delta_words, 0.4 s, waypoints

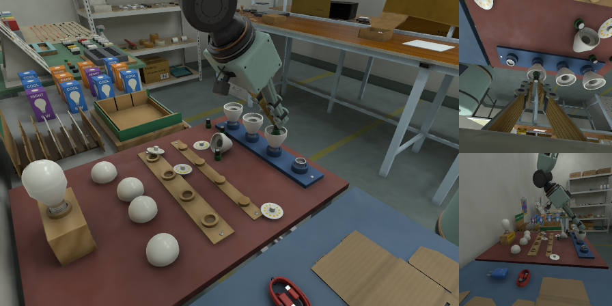R 118 313 612, 46 81 37, -61 0 79, 12. Base. Camera 436, 0 57 82, 100 0 0

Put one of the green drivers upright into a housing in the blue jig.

R down 20 away 1 tipaway 0 open 15 B500500500
